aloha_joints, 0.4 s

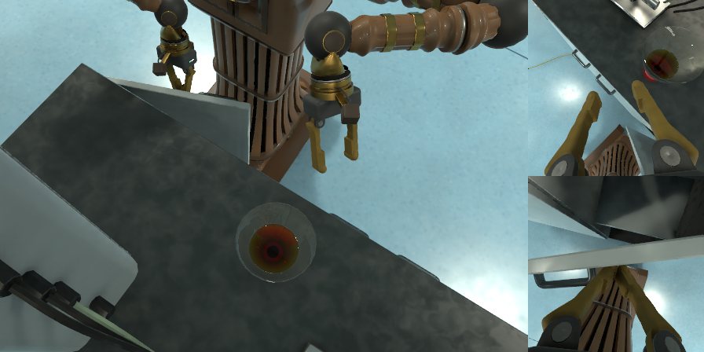R joints 107 16 57 129 -121 -55 -54, 354 -12 319, 30 21 -93, 0 -97 -22, 0. L joints 152 67 47 126 77 96 -70, 419 411 569, 41 46 -79, 85 -51 14, 51. Torso joints 271. Camera 769 454 1271, -33 -17 -93, -54 84 4
[2.655, 1.176, 0.822, 2.207, 1.352, 1.678, -1.225, 0.51, 1.869, 0.276, 0.988, 2.243, -2.120, -0.958, -0.941, 0.00, 0.271]

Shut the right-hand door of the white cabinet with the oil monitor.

[2.654, 1.177, 0.822, 2.207, 1.351, 1.678, -1.224, 0.51, 1.866, 0.246, 0.995, 2.055, -1.997, -0.876, -1.128, 0.00, 0.271]
